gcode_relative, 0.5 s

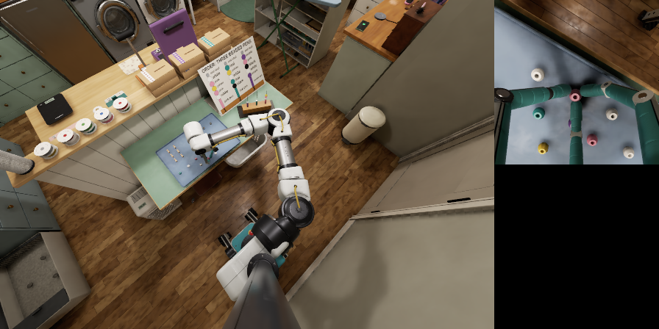R 581 -131 15, 0 0 -100, -2 100 0, 13, tips 0 -15 199, 10 6 198, -11 6 198. Base. Camera 130 -44 950, 27 -24 -93, -66 -75 0

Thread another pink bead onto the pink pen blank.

G91 G1 X0.3 Y-1.1 Z7.5 A0.0 B0.0 C0.0 S0.0
M100 (thumb) 0.0 2.6 0.4
M100 (index) -1.1 -0.1 0.7
M100 (middle) 1.1 -1.1 0.6
